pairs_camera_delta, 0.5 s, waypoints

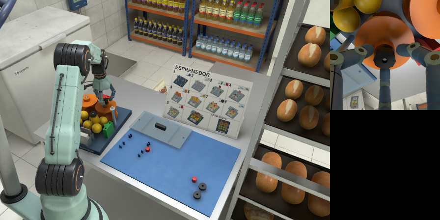R -311 -50 1380, -1 75 66, 3 -66 75, 40, tips 0 -28 146, 24 14 146, -24 14 147. Base. Camera 1022, 1 -75 -66

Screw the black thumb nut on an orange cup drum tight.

position x=+1 y=-1 z=+0 rotation rx=+0.4 ry=-47.4 rz=-41.5 grip=-1 thumb thumb_x=+0 thumb_y=+0 thumb_z=+0 index index_x=+0 index_y=+0 index_z=+0 middle middle_x=+0 middle_y=+0 middle_z=+0 | base forward=+0 left=+0 turn_left=+0.0
